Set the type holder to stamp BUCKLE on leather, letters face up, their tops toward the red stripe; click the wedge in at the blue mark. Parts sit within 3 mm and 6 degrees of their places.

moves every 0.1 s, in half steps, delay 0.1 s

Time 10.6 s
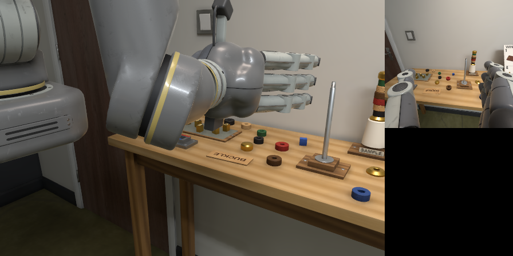C518 R525517380549507587586508450152t500408676i530590678m500590678r470590678e467418334

hold
Ri500503499r500503499
Ri500513494r500513494
Ri500520490r500520490
Ri500528483r500528483
Ri500521485r500521485
Ri500511491r500511491
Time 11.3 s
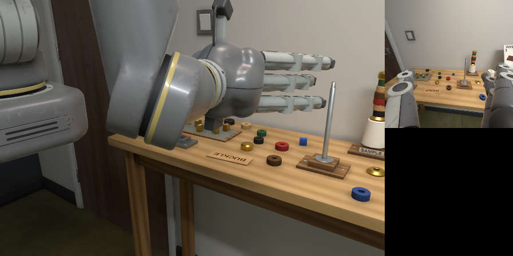C518 R525517380549507587586508450152t500407676i530616665m500590678r470616665e467418334

Ri500505496r500505496
hold
Rt500501500i500507494m500499500r500507494
R498504509498496501500t500509500m500491500
R494510524495488503500t500512500m500488500
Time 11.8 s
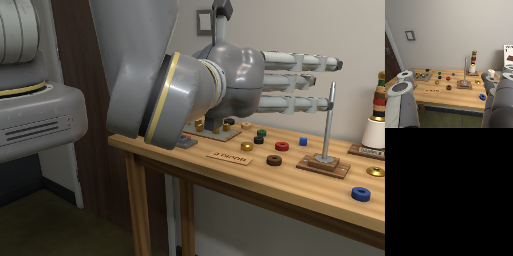C518 R525518380549507587587508451152t500408676i530623659m500589678r470623659e467418334

R490522548487478506500t500511499m500489499
R484534571481466507500t500509499m500490499
R474546590473456507500t500507500m500489500
R467556600465448507500t500507500m500488500
R464560599458444505500t500507500m500488500
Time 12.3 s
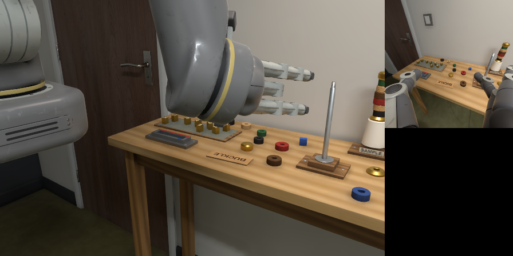C518 R519527398519525595597507478123t500424676i530625657m500570678r470625657e473417342

R466560592454446500500t500507500m500488500
R472556582455450493500t500508500m500488500
R479552576455452487500t500508499m500488500
R489546575456456481500t500509499m500488500
R498538579458460476500t500509500m500488500
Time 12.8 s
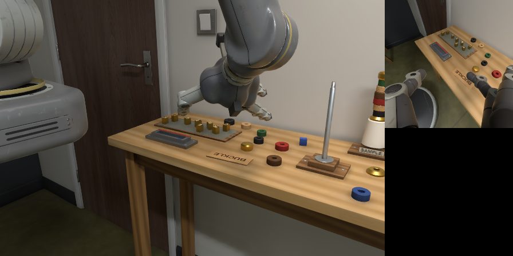C518 R510545422478562575597503526093t500435676i530625657m500551678r470625657e478415364

R504528584463462470500t500509500m500488500
R510520591466464466500t500510500m500488500
R512510600473466462500t500510500m500488500
R511498611481468460500t500510500m500488500
R506488614487472460500t500512500m500488500
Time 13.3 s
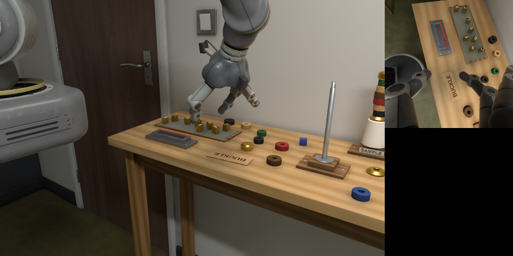C518 R512551447480588544580489559062t500448676i530625657m500533678r470625657e473413387

R501480614492478461500t500512500m500495500
R497476604497482466500t500512500m500495500
R493476589501484473500t500512500m500497500
R493480566503488481500t500512500m500497500
R493486545503492487500t500512500
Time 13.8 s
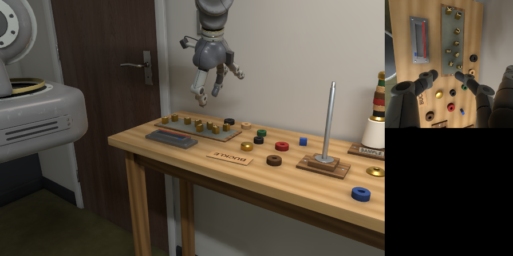C518 R512546476500593537560470574036t500464676i530625657m500524678r470625657e463411401

R495490526502496491500t500503499i500499500m500493498r500499500
R497496513t500510496i500496503m500481493r500497503
Rt500502500i500500499m500498500r500500499
R500500500t500509498i500498502m500492497r500497503
Rt500500502i500503498m500511504r500501499
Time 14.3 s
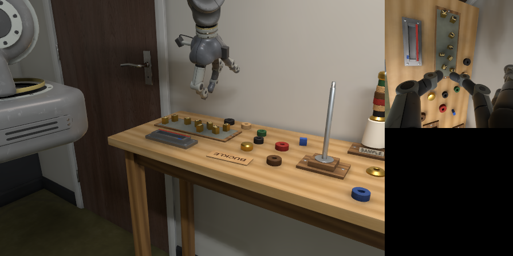C518 R512544481504592538556466575015t500475674i530622658m500513675r470622659e461411403

Rt500500501r500505496
Rr500504496
hold
hold
R497508505501498504500
